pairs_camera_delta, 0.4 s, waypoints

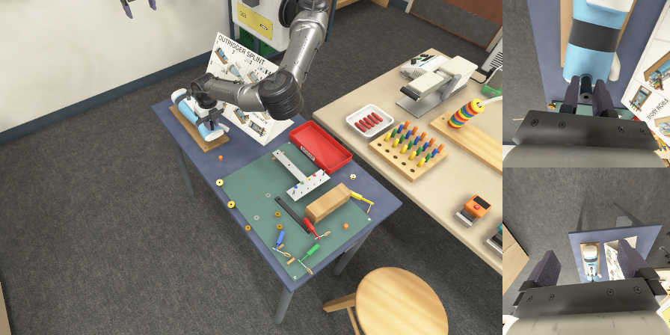R -442 -633 1205, 1 60 80, 76 -52 38, 94. L -154 -169 1151, 1 60 80, 81 -47 34, 24. Base. Camera 927, -1 -60 -80

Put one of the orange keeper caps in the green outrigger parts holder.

L: position x=+8 y=+0 z=-34 rotation rx=+0.0 ry=-1.5 rz=-2.0 grip=+3 | base forward=+0 left=+0 turn_left=+0.0
